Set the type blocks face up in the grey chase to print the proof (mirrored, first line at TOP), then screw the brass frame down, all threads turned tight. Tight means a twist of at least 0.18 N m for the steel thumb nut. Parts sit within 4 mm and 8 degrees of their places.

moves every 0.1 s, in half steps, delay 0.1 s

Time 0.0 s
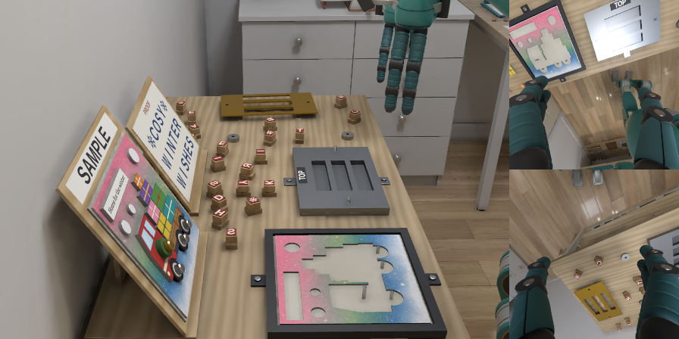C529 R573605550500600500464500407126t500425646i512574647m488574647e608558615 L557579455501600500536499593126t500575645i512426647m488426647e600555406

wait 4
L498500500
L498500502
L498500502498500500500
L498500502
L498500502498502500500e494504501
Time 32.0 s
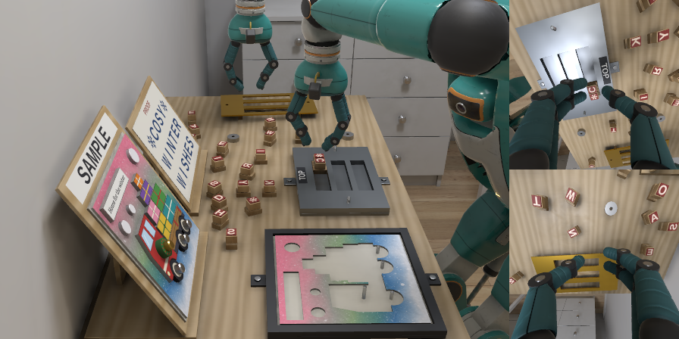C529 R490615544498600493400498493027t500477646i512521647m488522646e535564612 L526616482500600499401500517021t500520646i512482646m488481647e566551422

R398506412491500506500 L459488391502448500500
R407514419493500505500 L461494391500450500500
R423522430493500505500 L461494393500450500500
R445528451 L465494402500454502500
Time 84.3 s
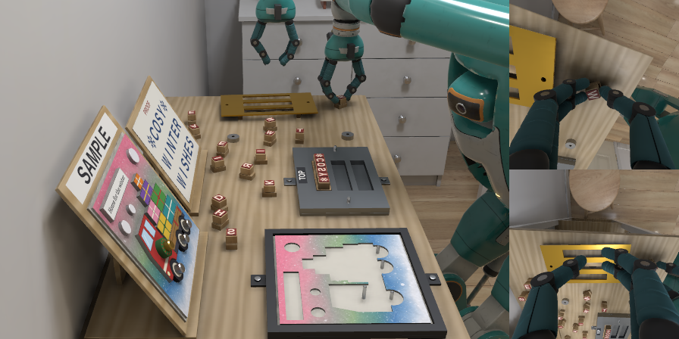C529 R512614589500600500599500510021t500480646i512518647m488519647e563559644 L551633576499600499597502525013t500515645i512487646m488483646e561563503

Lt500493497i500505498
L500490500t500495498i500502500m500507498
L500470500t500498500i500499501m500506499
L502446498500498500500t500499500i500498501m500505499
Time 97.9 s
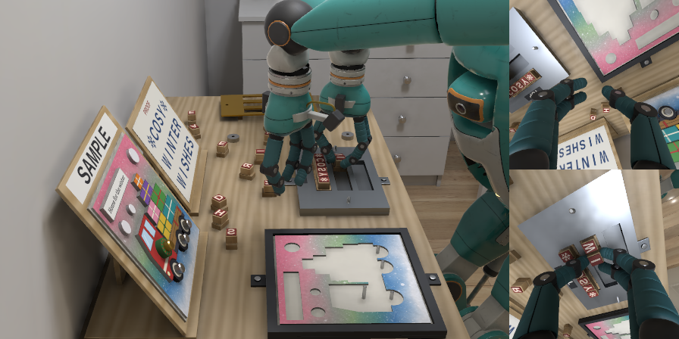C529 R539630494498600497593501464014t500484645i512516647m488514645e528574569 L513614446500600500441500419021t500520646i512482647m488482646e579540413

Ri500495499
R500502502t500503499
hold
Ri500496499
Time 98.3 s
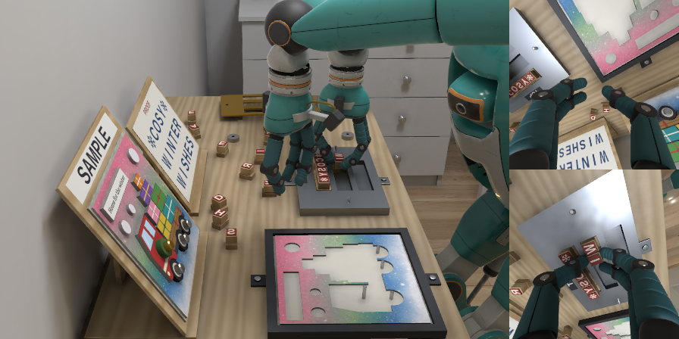C529 R539630494498600497593501464014t500484645i512516647m488514645e528575570 L513614446500600500441500419021t500520646i512482647m488482646e579540413

Rt500502500i500497499m500501501
Rt500501500
hold
Rm500501500
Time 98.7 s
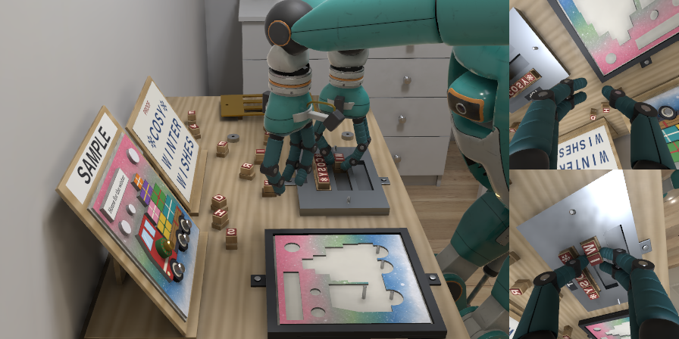C529 R539630494498600497593501464015t500484646i512516647m488515646e528575570 L513614446500600500441500419021t500520646i512482647m488482646e579540413

Rt500501500i500498499
Rt500501500i500499500
Rt500499500i500501500
Rt500497500i500502500m500502500
Ri500502500
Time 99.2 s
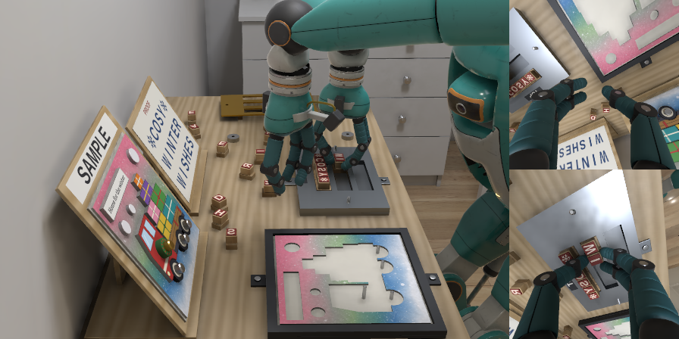C529 R539630494498600497593501464016t500483646i512518647m488516646e528574570 L513614446500600500441500419021t500520646i512482647m488482646e579540413

hold
R500496500
R500480500t500497500
R497458505t500498500
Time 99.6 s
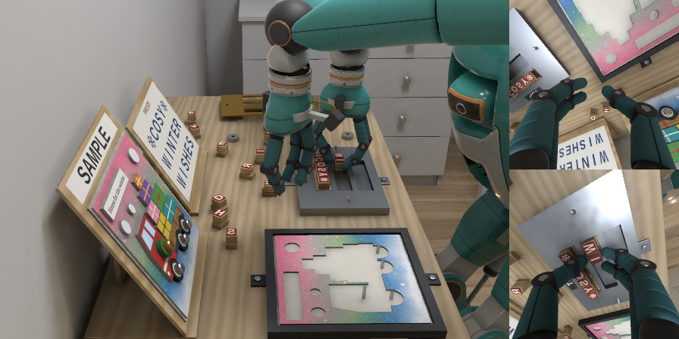C529 R539627495498600497593501464020t500481645i512519647m488518646e528574569 L513614446500600500441500419021t500520646i512482647m488482646e579541413

R487438520502494500500e501458518
R473434541502488500500
R454458573502478500500i500500499
R438486598502470498500
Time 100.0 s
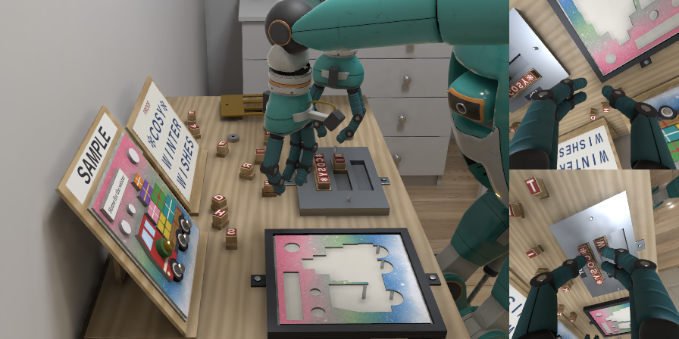C529 R533617504498600498596502473021t500480645i512519647m488518646e528567579 L513614446500600500441500419021t500520646i512482647m488482646e579540413

R431498609504468497500
R431500609504468497500
R433500607504468497500e522498594
R433504605504468497500
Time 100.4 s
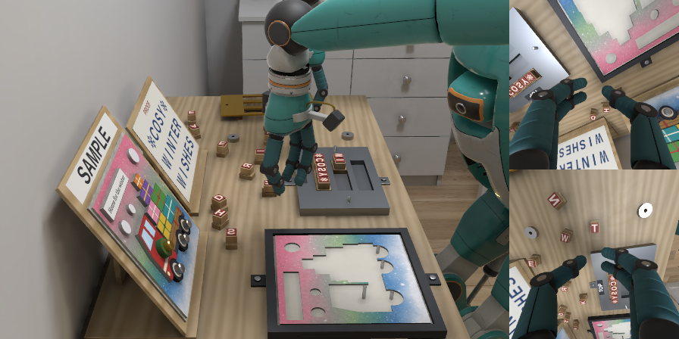C529 R518616527501600500600499496021t500480645i512519646m488518646e531568601 L513614446500600500441500419021t500520646i512482647m488482646e579540413

R442512589502472500500
R455522569502478500500
R474524539502488500500
R491524516
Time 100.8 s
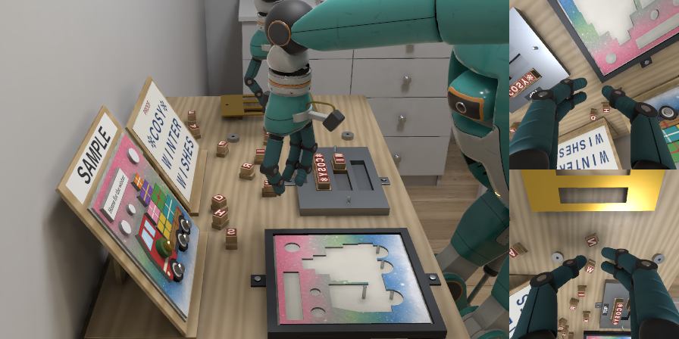C529 R509620542502600501599498512021t500480645i512519646m488518646e534570611 L513614446500600500441500419021t500520646i512482647m488482646e579540413

R499516504
hold
R500500498500498500500
R500500498
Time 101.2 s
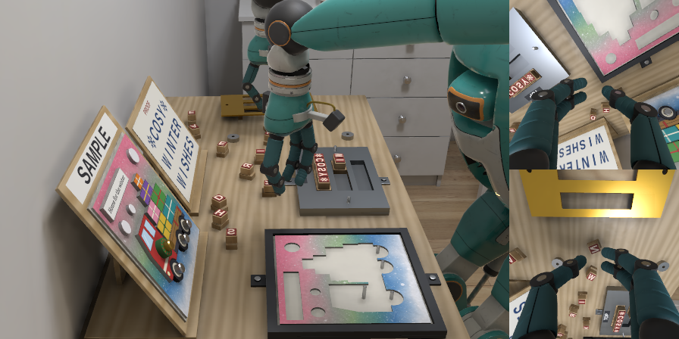C529 R508622543502600501599498513021t500480645i512519646m488518646e535571612 L513614446500600500441500419021t500520646i512482647m488482646e579540413

R500500498500500500500
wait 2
R500502500t500499500i500501500m500502500
R500514502t500496500i500504500m500505500
R502528502
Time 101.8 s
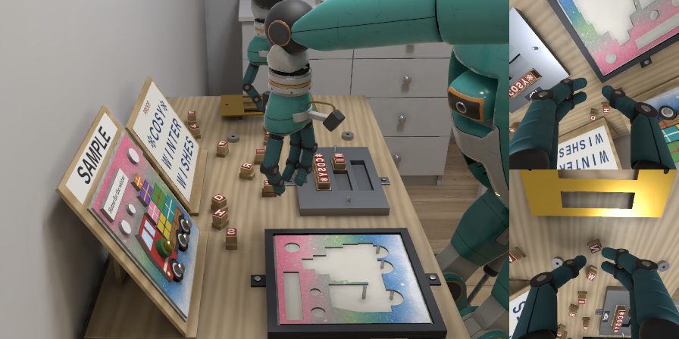C529 R509624543502600501599498513025t500478645i512520646m488520646e534571612 L513614446500600500441500419021t500520646i512482647m488482646e579540413

R502536502
R500536502
R500530500
R500522500
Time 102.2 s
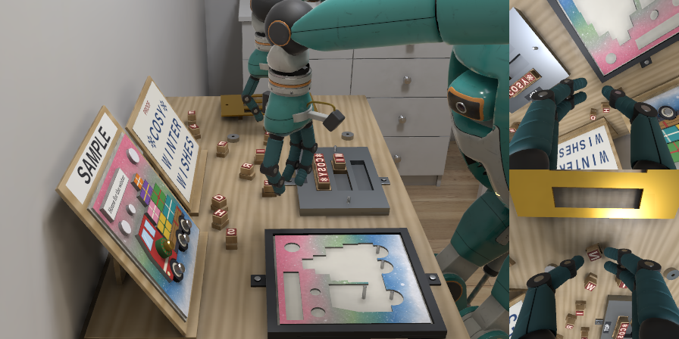C529 R509631543502600501599498513029t500476645i512522646m488522646e535575612 L513614446500600500441500419021t500520646i512482647m488482646e579540413

hold
R500504500
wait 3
Rt500505500i500495500m500496500
hold
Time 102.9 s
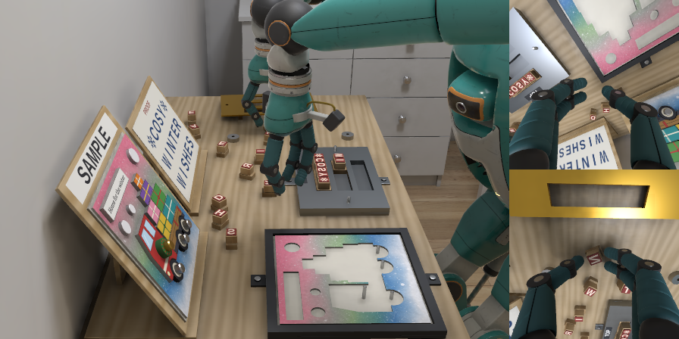C529 R509632543502600501599498513029t500476645i512522646m488522646e535576612 L513614446500600500441500419021t500520646i512482647m488482646e579540413

Rt500505500m500496500
Rt500504500i500496500m500496500
Rt500503499m500498500
Rt500510496i500492498m500493498
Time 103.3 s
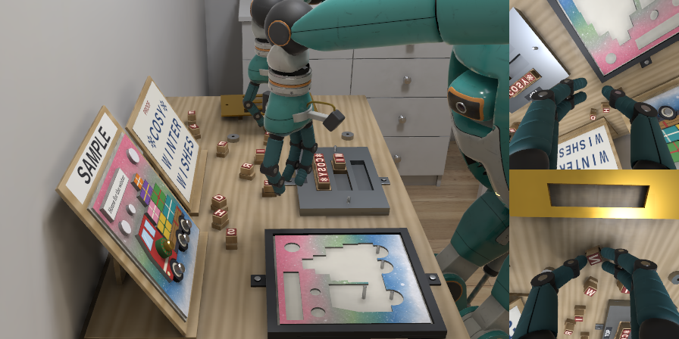C529 R509632543502600501599498513018t500482645i512517646m488518646e535576612 L513614446500600500441500419021t500520646i512482647m488482646e579540413

Rt500502500i500499500m500499500
Rt500506498i500495498m500496499
Rt500510496i500490496m500494498
Rt500509496m500494498
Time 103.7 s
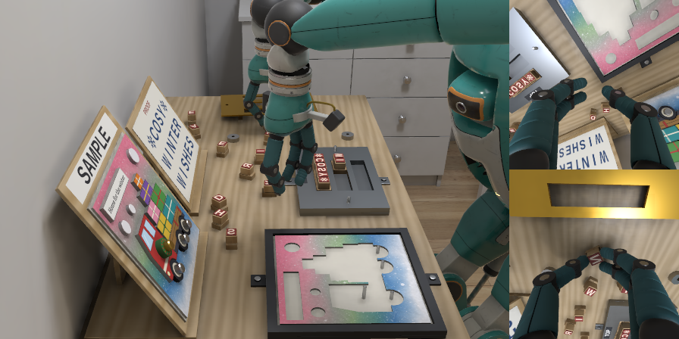C529 R509632543502600501599498513013t500485645i512516647m488514645e535576612 L513614446500600500441500419021t500520646i512482647m488482646e579540413

R500488500t500507498i500492497m500497499
R500470500t500504499i500492498
R503448495t500503499i500493498m500502501e500468498
R506432487500502502500t500502499i500494498m500503501
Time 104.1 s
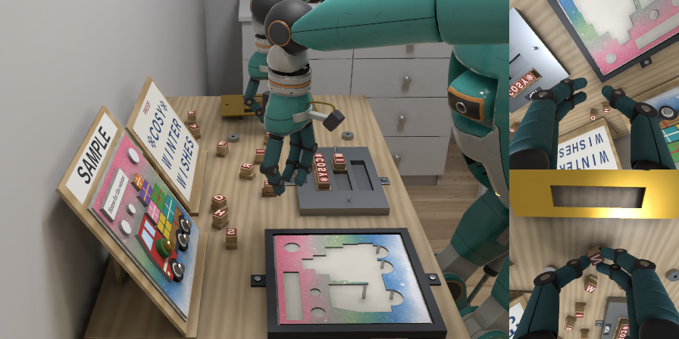C529 R509628543502600501599498513010t500486644i512517647m488510644e534572612 L513614446500600500441500419021t500520646i512482647m488482646e579540413

R522436462501510504500t500501500i500495499m500504502
R542458424499518508500t500501500i500496499
R558484399500522510500t500501500
R564496388500526510500t500501500i500497499m500502500
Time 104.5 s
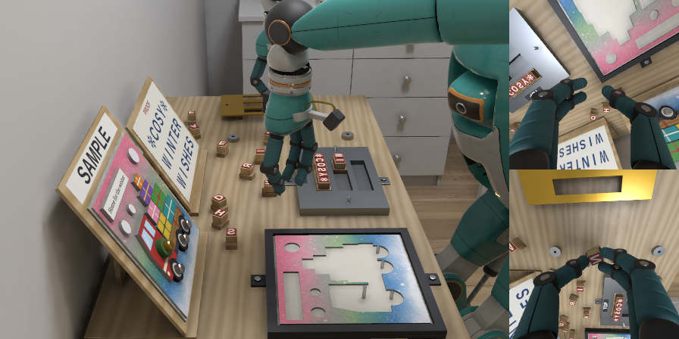C529 R517617529496600501600504502013t500485645i512517647m488514646e531568601 L513614446500600500441500419021t500520646i512482647m488482646e579540413

R566500387498528511500t500501500e480486396
R564500388496528511500t500500499i500498499m500502500
R566498387496526511500t500500499
R564500388496526511500
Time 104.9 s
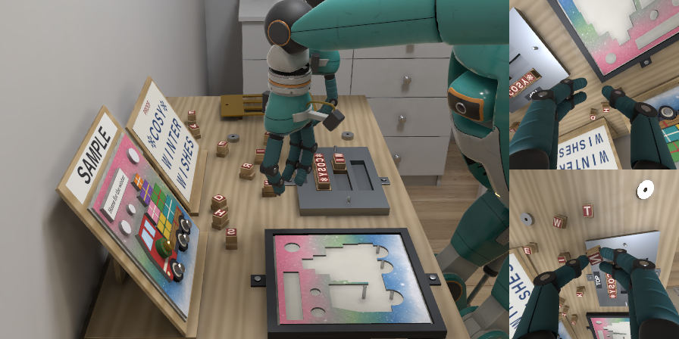C529 R531616504488599501598512481015t500483645i512516647m488515646e528565577 L513614446500600500441500419021t500520646i512482647m488482646e579540413

R558514399496524511500t500503500i500496499m500499500
R544536426495518507500t500507498i500494498m500496499
R527544455497512505500t500511497i500491497m500493498
R509540482t500509497i500492497m500495498
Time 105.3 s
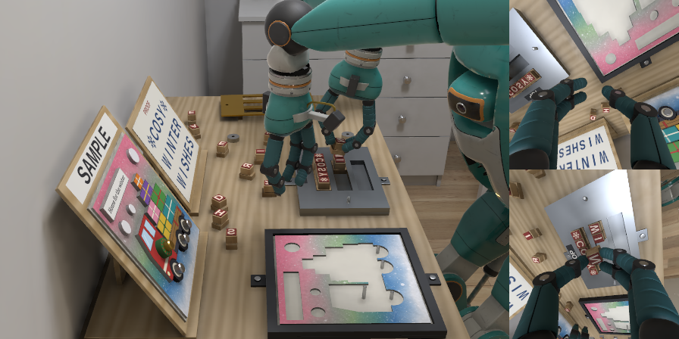C529 R540621488482598501593517468013t500485645i512516646m488514646e530568558 L513614446500600500441500419021t500520646i512482647m488482646e579540413

R501526496t500505498i500493498m500498499
Rt500502499i500494498m500502501
Rt500501500i500495499m500503502
Rt500501500i500496499m500504502
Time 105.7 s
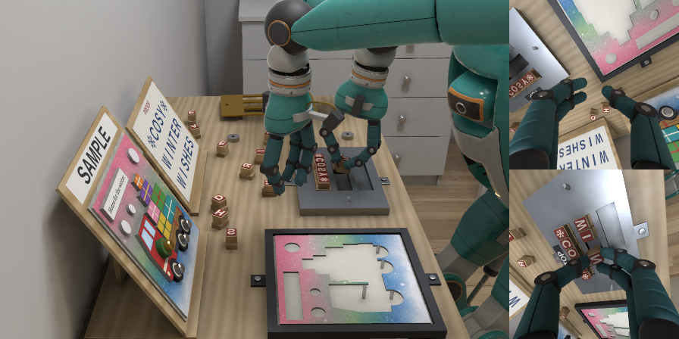C529 R541626486481598501593518467011t500486645i512517647m488511645e530570557 L513614446500600500441500419021t500520646i512482647m488482646e579540413

Rt500501500
Rt500501500i500497499
Rt500501500m500502500
Rt500500499
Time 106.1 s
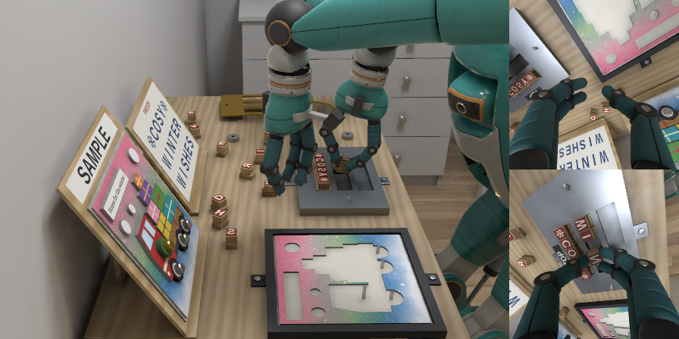C529 R541626487482598501593518467014t500484646i512517647m488514646e530570557 L513614446500600500441500419021t500520646i512482647m488482646e579540413

Ri500498499
R499504506498502500500m500501500
R497508517496504499500t500502500i500497499
R497510517496504499500t500505499i500495499m500498499
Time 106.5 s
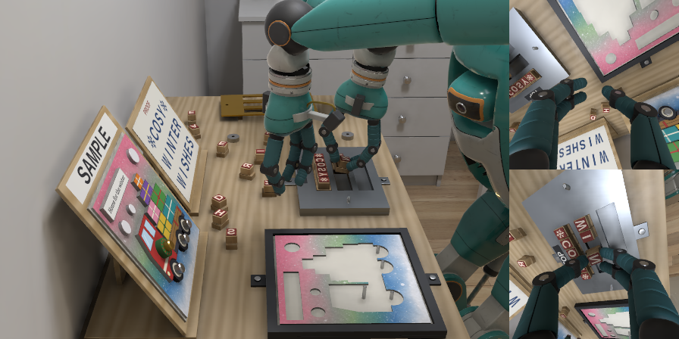C529 R541626487482598500592517466015t500483645i512516646m488515646e529571560 L513614446500600500441500419021t500520646i512482647m488482646e579540413

R497510509t500508498i500493498m500495499
R500508502500500498500t500507498i500494498m500496499
R502506500t500504499i500495499m500499500
R500502500500500490500t500502499i500496499
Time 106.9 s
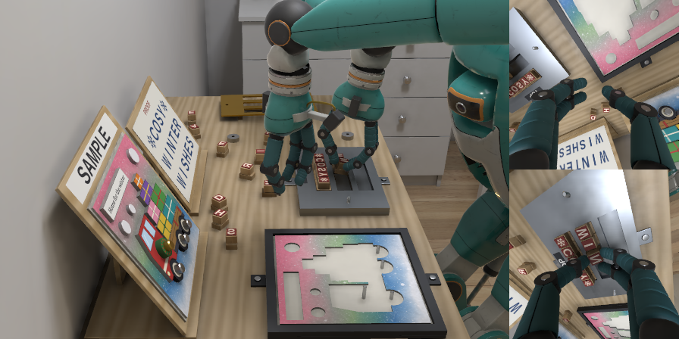C529 R540628489483599499592516465011t500486645i512516647m488512645e529572561 L513614446500600500441500419021t500520646i512482647m488482646e579540413

R496502499500500476500t500501500m500502501
R492502499499500472500i500496499m500502501
R494506501501500482500t500501500i500497499m500502501
R496506503501500492500t500501499m500502500
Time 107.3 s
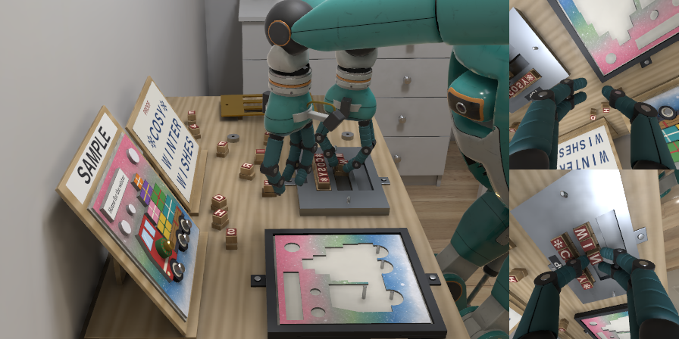C529 R540629489498600499593501465014t500484646i512516647m488514646e529575563 L513614446500600500441500419021t500520646i512482647m488482646e579540413

R501506504500500498500e499496504
R501504504500500502500
Rt500501500i500498499
hold
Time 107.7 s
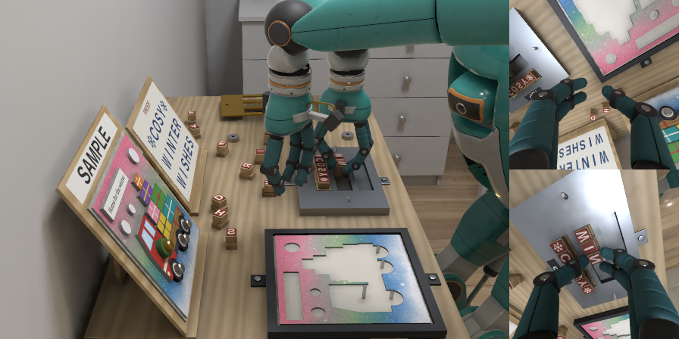C529 R540630490499600499594500465015t500484645i512516647m488515646e528575564 L513614446500600500441500419021t500520646i512482647m488482646e579540413

hold
hold
Rt500501500i500499500
Rt500499500i500501500m500501500
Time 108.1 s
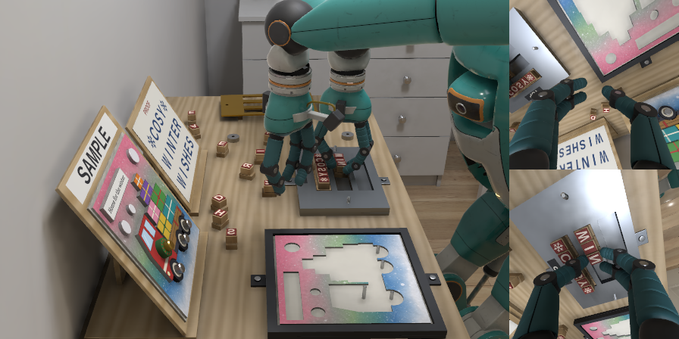C529 R540630490499600499594501465015t500483646i512517647m488515646e528575564 L513614446500600500441500419021t500520646i512482647m488482646e579540413

Rt500498500i500503500m500502500
hold
Rm500501500
R500498500t500499500
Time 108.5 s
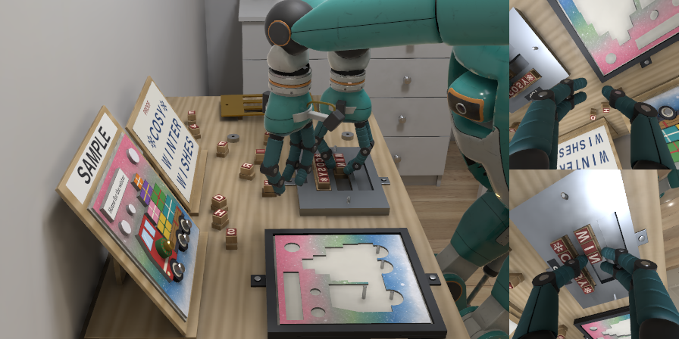C529 R540630490499600499594501465019t500482646i512519647m488517646e528575564 L513614446500600500441500419021t500520646i512482647m488482646e579540413

R500482500
R498460502500502500500i500499500
R494440513500516500500
R489436530500536498500m500501501
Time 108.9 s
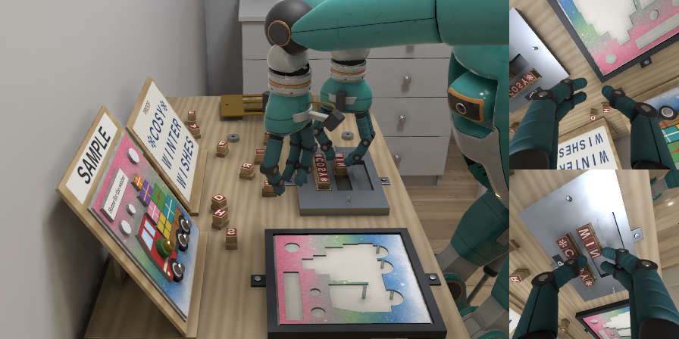C529 R539620492499600499590500457020t500481646i512519647m488517646e528570565 L513614446500600500441500419021t500520646i512482647m488482646e579540413

R480456550500558498500
R473484566500576498500
R470500574500584498500e497494580
R470502574500584500500e501492579
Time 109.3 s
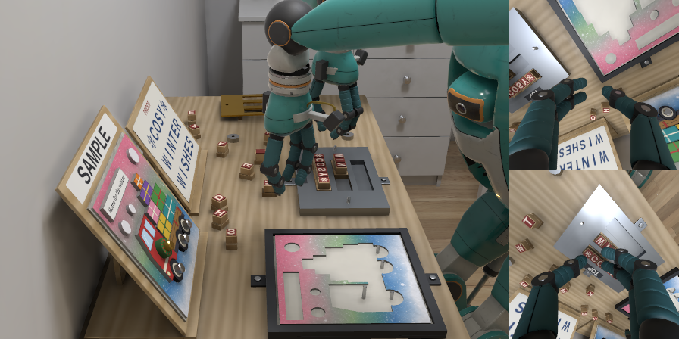C529 R534617504500600499560499420020t500481646i512518647m488518647e527567578 L513614446500600500441500419021t500520646i512482647m488482646e579540413

R470500574500586500500e506492580
R472500572500586498500e509496578
R472500572500584498500e513496575
R471502570500582498500e516496570
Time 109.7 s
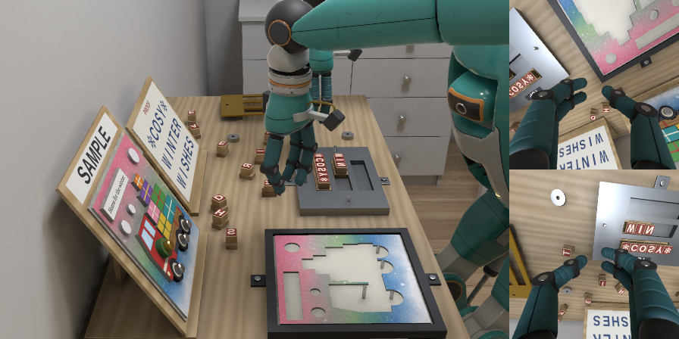C529 R528617520499600498500498400020t500481646i512518647m488518647e529566595 L513614446500600500441500419021t500520646i512482647m488482646e579540413

R474510563500574498500e517498562
R480520548500558498500
R489528528500536498500
R494524511500514500500
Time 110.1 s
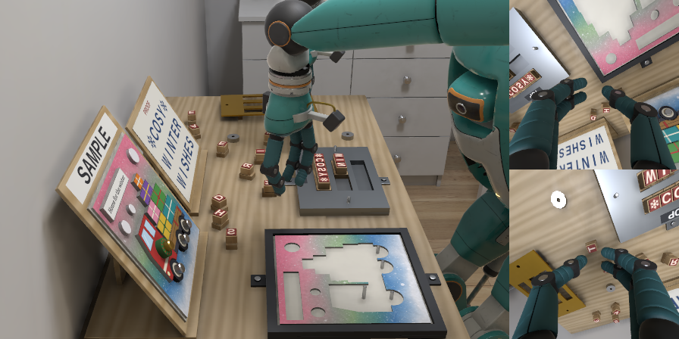C529 R523621531500600498456498410020t500481646i512518647m488518647e532567605 L513614446500600500441500419021t500520646i512482647m488482646e579540413

R498516502500504500500
hold
hold
R500500500
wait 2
R500514500t500495500i500504500m500505500
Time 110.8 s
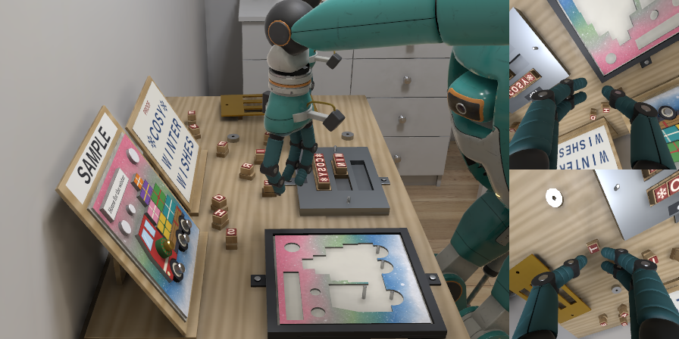C529 R523622531500600498456498410020t500481646i512518647m488518647e532568606 L513614446500600500441500419021t500520646i512482647m488482646e579540413

R500530500500498500500
R502538502
R500536500
R500530500
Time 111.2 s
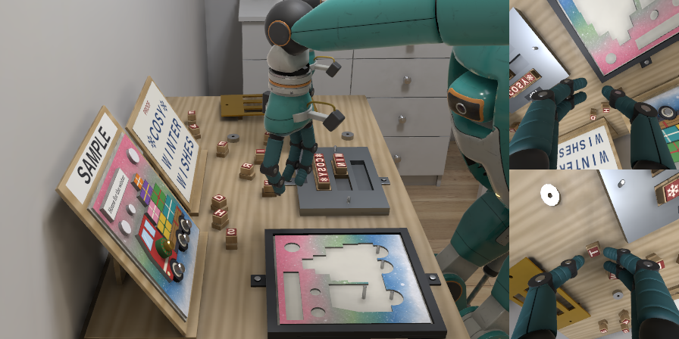C529 R523629531500600498457498410029t500476646i512522647m488523647e532572606 L513614446500600500441500419021t500520646i512482647m488482646e579540413

R500522500
R500512500
R500504500
hold
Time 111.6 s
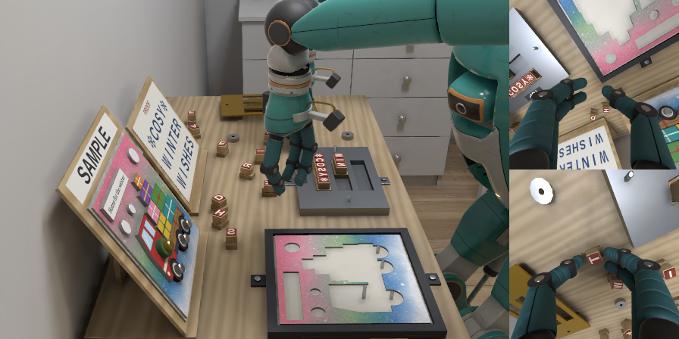C529 R523632531500600498457498410029t500476646i512522647m488523647e532573606 L513614446500600500441500419021t500520646i512482647m488482646e579540413

hold
Rt500506500i500495500m500494500
hold
Rt500506500i500495500m500494500
Rt500504499i500497499m500496499
Rt500510497i500493498m500493498
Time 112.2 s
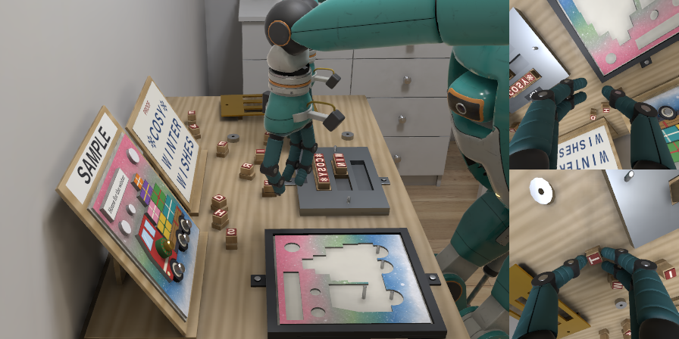C529 R523632531500600498457498410017t500483646i512517647m488517647e532573606 L513614446500600500441500419021t500520646i512482647m488482646e579540413

Rt500501500i500498500m500499500
R500490500
R500472500
R502452498500498502500t500499500m500501500
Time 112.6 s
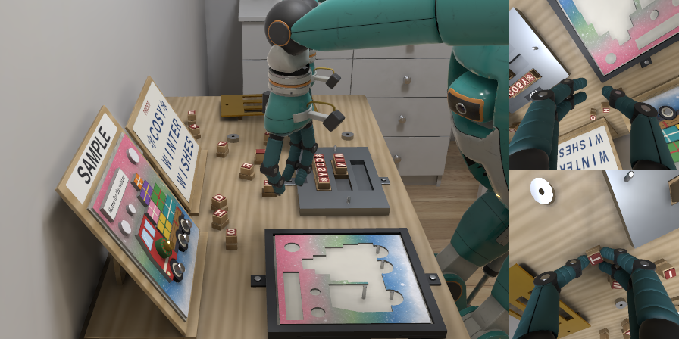C529 R523631531500600498457498410015t500483646i512517647m488515647e532572606 L513614446500600500441500419021t500520646i512482647m488482646e579540413

R503436495500494502500i500498500
R508438478500476502500e496464476
R518456450503448506500i500498499
R528478428506430509500t500501499i500498499
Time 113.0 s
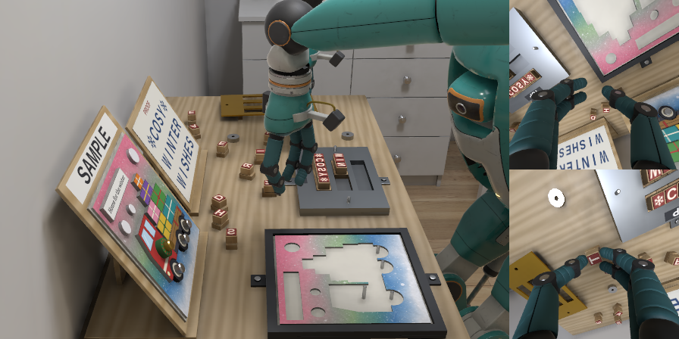C529 R525618526498600499476498403016t500482646i512516647m488515647e531566601 L513614446500600500441500419021t500520646i512482647m488482646e579540413

R531492418506422509500
R530498416506420509500
R531500418506418509500
R531500418508420509500e498492415
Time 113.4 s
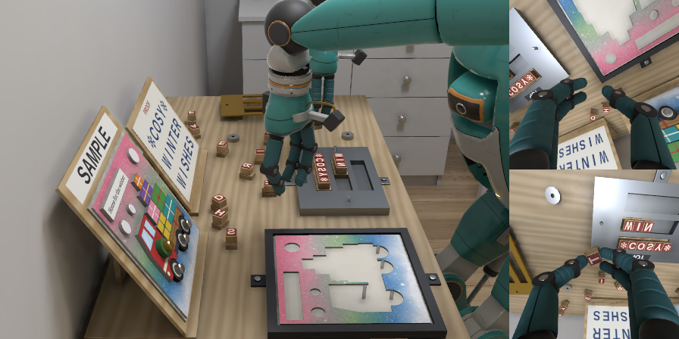C529 R532617508491600500535503406016t500482645i512516647m488515647e528566582 L513614446500600500441500419021t500520646i512482647m488482646e579540413

R531500418510420510500t500502499e505486408
R531500418512418510500t500502500
R531502418512420508500
R527516431511432506500
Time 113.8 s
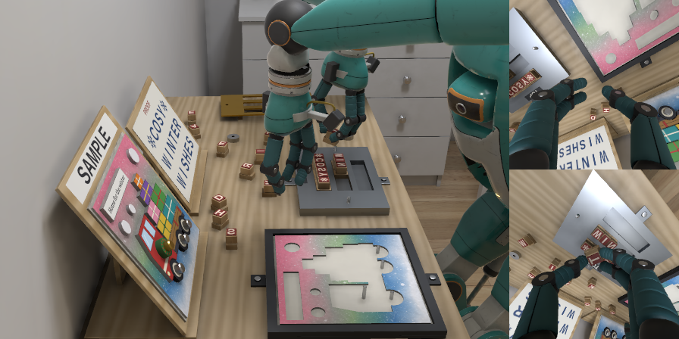C529 R538617490484599501581513444016t500483646i512516647m488515647e530564562 L513614446500600500441500419021t500520646i512482647m488482646e579540413

R520536450509448507500
R511546470505468503500
R504540487i500498499
R500524498500498500500t500502499
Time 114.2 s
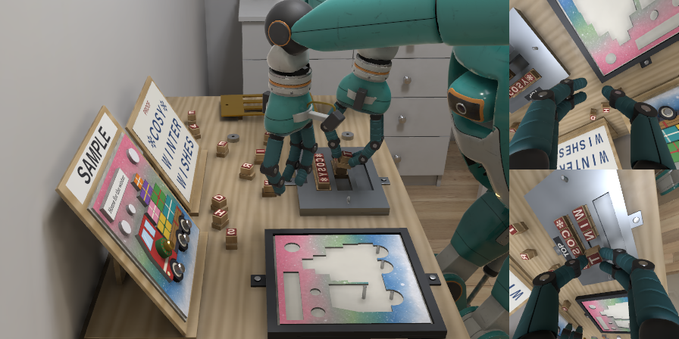C529 R541625482482598501593518467016t500483646i512516647m488515647e531568553 L513614446500600500441500419021t500520646i512482647m488482646e579540413

hold
R500502500
hold
hold
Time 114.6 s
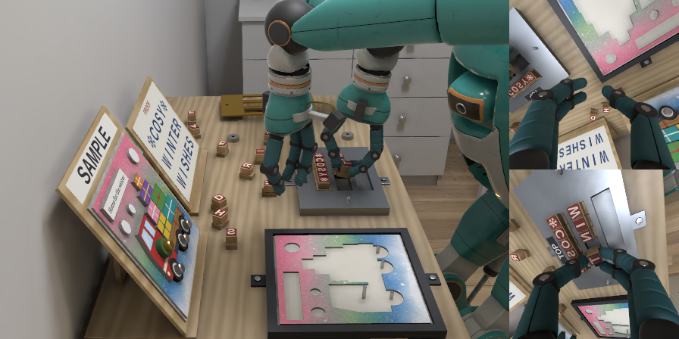C529 R541626482482598501593518467015t500483645i512516647m488515647e531568553 L513614446500600500441500419021t500520646i512482647m488482646e579540413

hold
R498506511494502499500
R495512519489502496500i500497499
R496512515491502497500
R499508504
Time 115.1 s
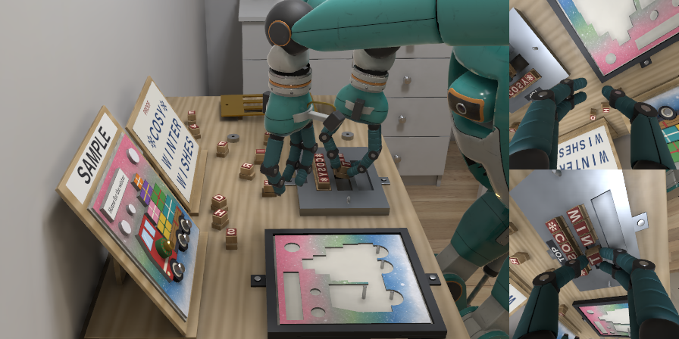C529 R540628484483599496593515465015t500483645i512516646m488515647e530571559 L513614446500600500441500419021t500520646i512482647m488482646e579540413

R502506500500500498500
R502504500501500494500t500502500
R498502500501500482500i500497500
R494502501499500472500
